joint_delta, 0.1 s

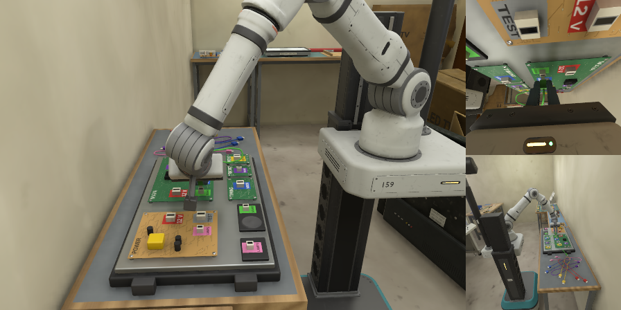R joints 63 47 98 -43 69 -34, 154 -495 83, -72 2 -69, -1 -100 -2, 13. Torso joints 551. Base. Camera 873 -448 468, -91 4 -41, 5 100 -1

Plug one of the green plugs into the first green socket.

R501505499498496503487 B500500500
